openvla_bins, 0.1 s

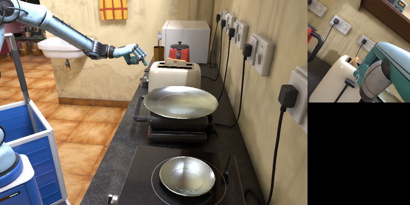R -48 -201 1241, 71 64 29, 71 -63 -33, 0, tips 25 53 95, 21 56 148, 7 52 88, -12 48 79, -26 46 71. Camera 1362, 0 -90 -44

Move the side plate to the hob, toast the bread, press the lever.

128 134 131 128 128 128 0 128 128 128 128 128 128 128 128 128 128 128 128 128 128 128
